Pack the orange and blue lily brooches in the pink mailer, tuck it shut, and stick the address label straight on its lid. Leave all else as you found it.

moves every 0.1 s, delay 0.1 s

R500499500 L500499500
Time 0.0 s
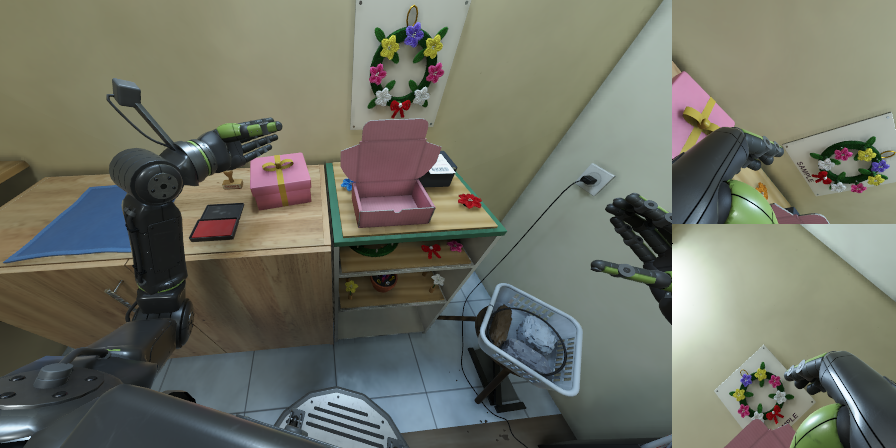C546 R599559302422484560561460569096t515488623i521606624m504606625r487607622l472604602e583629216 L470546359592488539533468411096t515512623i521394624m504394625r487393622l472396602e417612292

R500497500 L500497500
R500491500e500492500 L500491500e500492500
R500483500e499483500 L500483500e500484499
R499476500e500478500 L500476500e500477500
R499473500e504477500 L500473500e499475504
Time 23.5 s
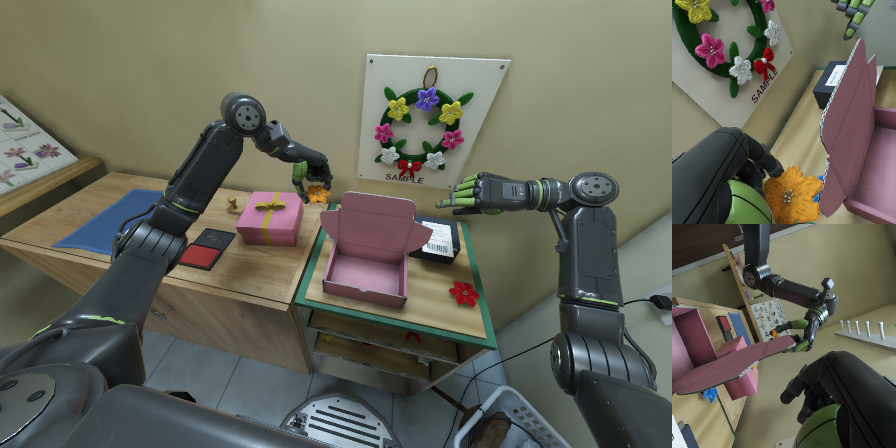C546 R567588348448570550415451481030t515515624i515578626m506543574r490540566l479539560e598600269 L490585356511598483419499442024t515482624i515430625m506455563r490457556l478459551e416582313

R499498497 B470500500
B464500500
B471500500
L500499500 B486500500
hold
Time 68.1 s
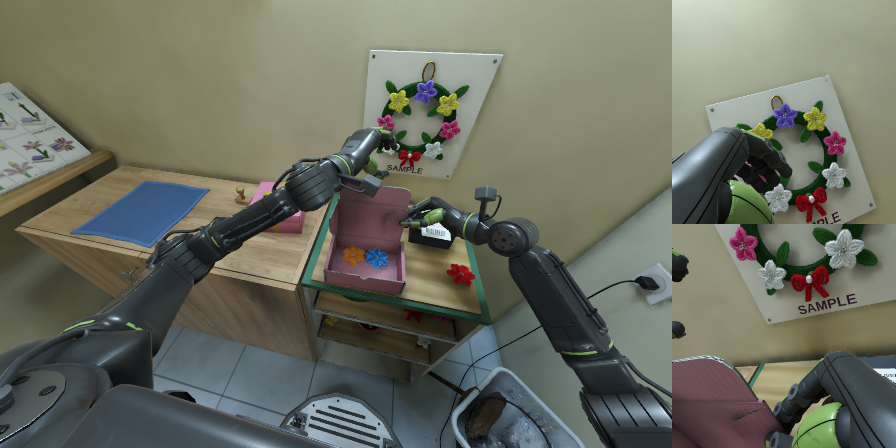C546 R543600352415550516519500598000t515532624i521547624m507547626r487547622l472549609e605607254 L529566363566559547480574436045t515483624i521423625m504423625r488423621l473421609e426592313

R504499498500499500500t499496499i500506500m501505499r500505500l499505500 L477500504499496503500e483492497
R505499498500497500500t499490499i500520500m502517500r500520500l500519500 L474500505500495504500e480490497
R506499498500496500500t500484499i500527499m500523500r499524500l500523500 L471501506500494504500
R506499497499495500500i500521499m499516500r500520500 L469503506500494504500
R506498496499494500500t501495501i500512501m497510500 L467504504500493505500
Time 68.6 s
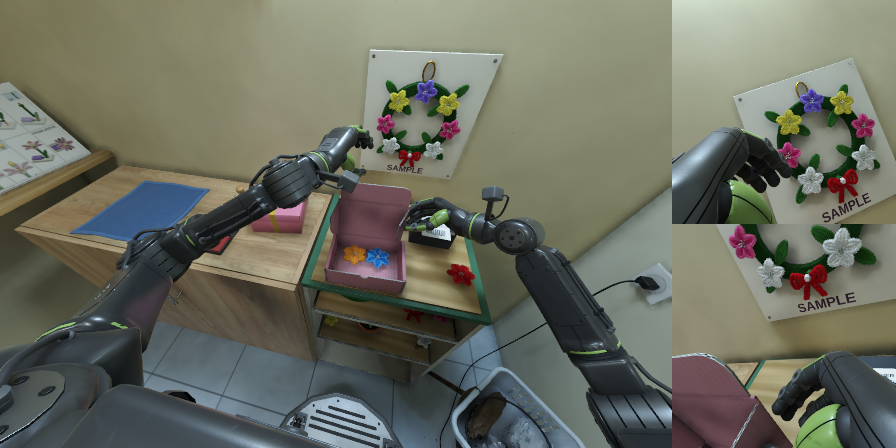C546 R546600351414550512514500599034t514518623i521567624m508567626r487568622l472569610e606606253 L516567366558563552481573434045t515483624i521423625m504423625r488423621l473421609e416588311

R504498496500492501500t500505501i500503501l500504500 L470509501500492505500
R503498497500491501500i500500501m498503500l500502500 L474514498501492504500
R502499497499490500500 L480517495501492504500
R501499497499490500500m499500500 L484517493501493503500
R500499497499491500500t500501500m499500500 L489515493500494502500
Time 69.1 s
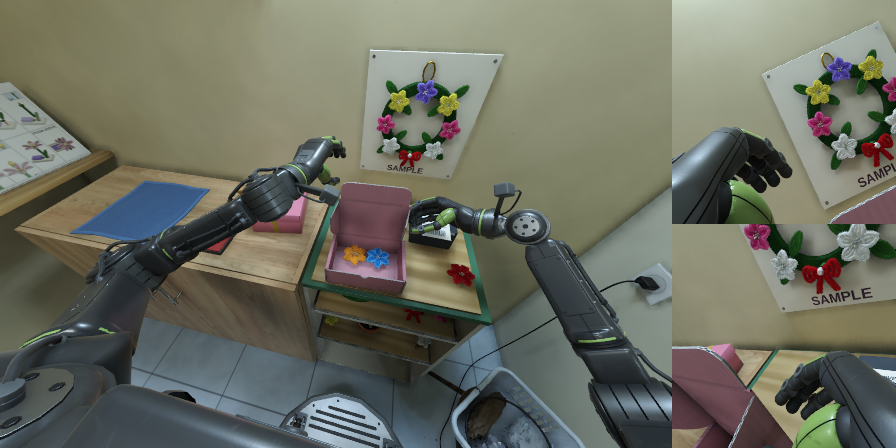C546 R548600349413550499500502600038t515520624i521573625m505573625r487573622l472575609e607604256 L503573366546566559484572432045t515483624i521423625m504423625r488423621l473421609e407589305

R499499498499493500500 L492513494500495502500
L496508495e498503496
R500499499500499500500 L499503497500499501500e499499499
Le500499501
hold
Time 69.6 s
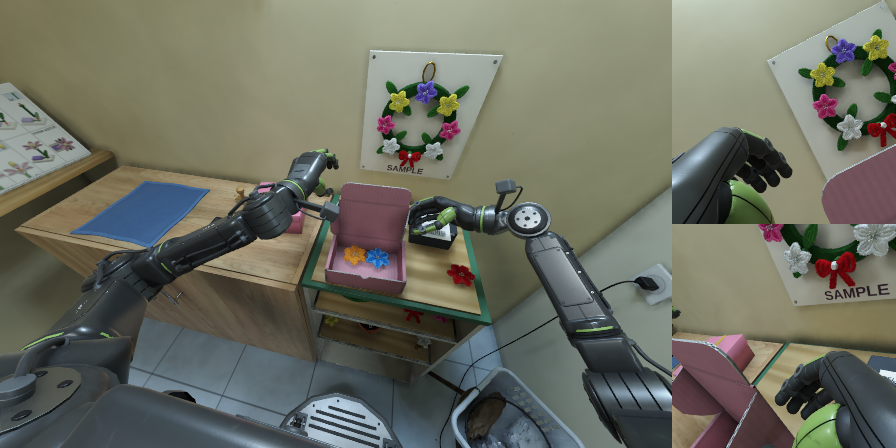C546 R548600349414550490490503599037t515520624i521573625m504573625r487573622l472576609e606602259 L499579364540567563487572432045t515483624i521423625m504423625r488423621l473421609e406592302

hold
L500499499
R498499498500499500500 L501499499
R495499498500498500500 L504499500
R493500498500497500500 L508499500
R491500498500496500500 L509500500
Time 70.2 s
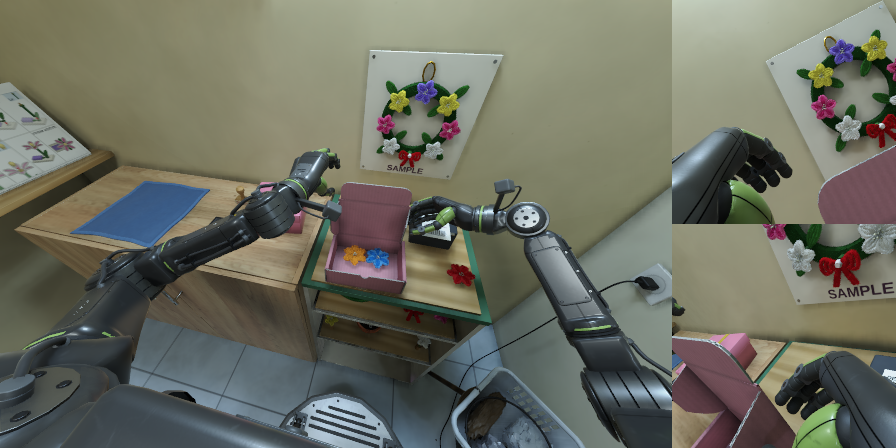C546 R547600348414549488488503599037t515520624i521573625m504573625r487573622l472576609e606602259 L500579365540567563487572431045t515483624i521423625m504423625r488423621l473421609e407592303

R490499498500496500500 L509500500
R489498500500497500500 L508499500
R490499502 L506498500
R492499503500502500500
R494499502500504500500 L501499499t501500500
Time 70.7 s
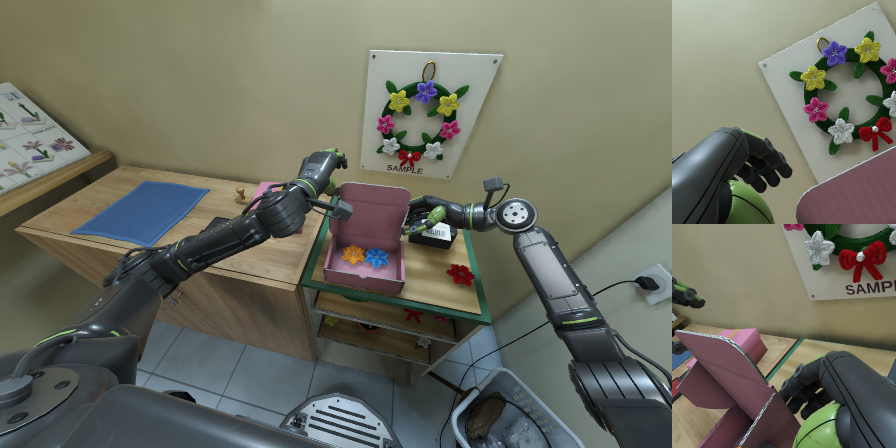C546 R542600349414549484484503599037t515520624i521573625m504573625r487573622l472576609e603602262 L504579365540567563487572431045t514483624i521423625m504423625r488423621l473421609e411594305

hold
R499499499501501500500t501501500
Lt502500501
hold
hold
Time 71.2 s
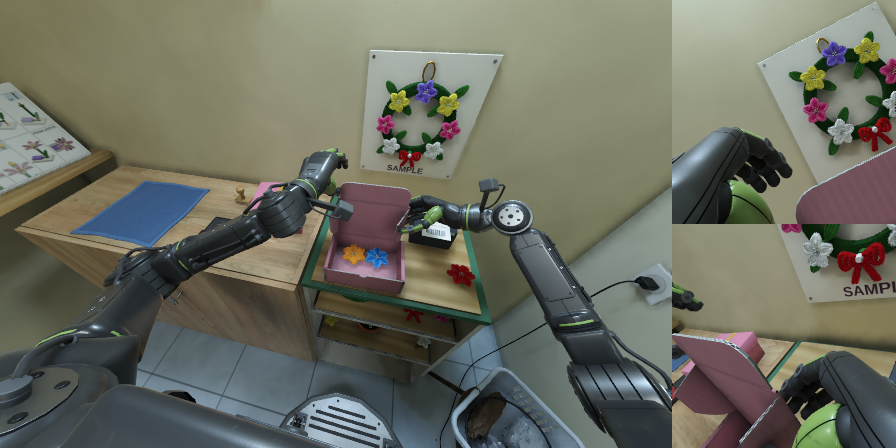C546 R541600349414549487487503599037t515520624i521573625m504573625r487573622l472576609e603603262 L504579365540567563487572431045t514483624i521423625m504423625r488423621l473421609e411594305

hold
R499499498500501500500i500496500m500495500r500495500l500496500 Lt502500500
R498499496501503500500
R497499497501506500500i500495500m500495500r500495500l500496500e505501492
R497499499501509500500i500495500m500495500r500495500l500495500 Lt501500499
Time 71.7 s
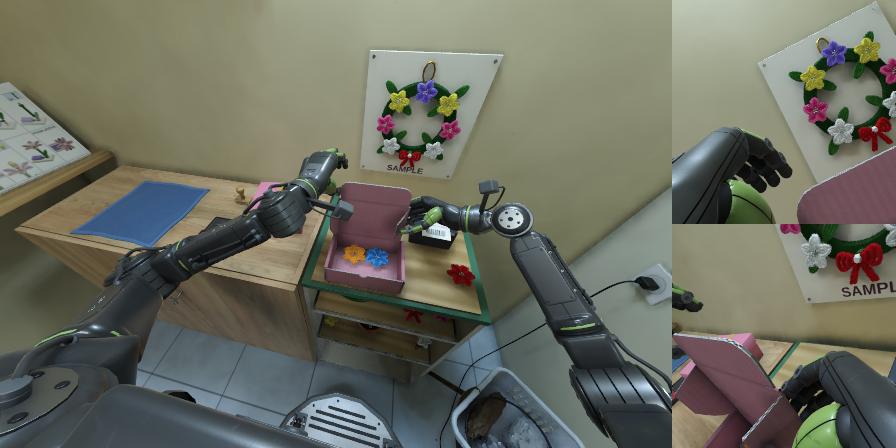C546 R540600349414549489489502599034t515521624i521570625m504569626r487570622l472573609e603604260 L504579365540567563487572431045t515483625i521423625m504423625r488423621l473421609e411594305

R498499500500511500500m500495500r500495500l500495500
R498499500500511500500i500495500m500495500r500495500l500495500
R498499501500510499500i500495500m500494500r500495500l500494500
R498499501500508499500i500495500m500494500r500495500l500494500
R499499501500505500500i500495500m500494500r500495500l501494500
